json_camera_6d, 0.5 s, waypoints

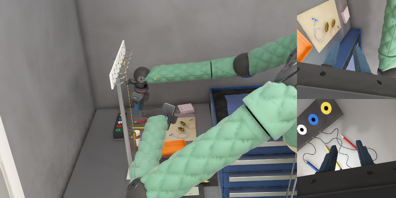R -52 59 2118, -10 84 53, 45 -44 78, 42. L 107 71 1826, 33 -5 94, 32 -93 -16, 32. Base. Camera 1055, -10 -89 -44
{"right": {"position": [-0.052, 0.059, 2.118], "rotation": [-0.888, -0.319, 0.331, 0.448, -0.438, 0.779], "gripper": 0.042}, "left": {"position": [0.107, 0.071, 1.826], "rotation": [-0.890, -0.352, 0.291, 0.319, -0.935, -0.156], "gripper": 0.032}, "base": [0.000, 0.000, 0.000]}

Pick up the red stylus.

{"right": {"position": [-0.047, 0.109, 2.144], "rotation": [-0.873, -0.307, 0.378, 0.482, -0.436, 0.760], "gripper": 0.033}, "left": {"position": [0.107, 0.072, 1.826], "rotation": [-0.890, -0.351, 0.291, 0.318, -0.935, -0.156], "gripper": 0.032}, "base": [0.000, 0.000, 0.000]}
